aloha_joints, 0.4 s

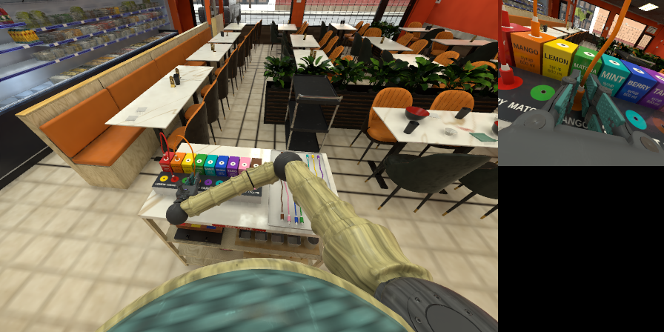R joints 71 8 71 98 -5 107 112, 748 142 1004, 95 -24 -19, -25 -97 0, 14. Torso joints 839. Base. Head -11 46. Camera 128 -16 1689, 68 -14 -72, -19 -98 0
[1.235, 0.132, 1.239, 1.718, -0.094, 1.871, 1.956, 0.13, 0.839, 0.000, 0.000, 0.000, -0.196, 0.801]

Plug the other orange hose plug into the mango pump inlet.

[1.219, 0.128, 1.234, 1.694, -0.093, 1.851, 1.966, 0.00, 0.838, 0.000, 0.000, 0.000, -0.195, 0.801]
